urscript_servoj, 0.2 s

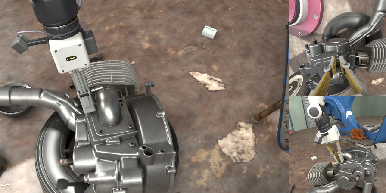R joints 20 107 60 -38 26 91, 418 -222 324, -20 -21 -96, 94 23 -25, 13. Camera 24 -275 871, 60 -11 -79, -4 -99 10
servoj([0.3463, 1.8605, 1.0436, -0.6603, 0.4471, 1.5956])
rq_move(232)

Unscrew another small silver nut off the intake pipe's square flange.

servoj([0.3563, 1.8301, 1.1201, -0.7481, 0.3755, 1.4730])
rq_move(242)
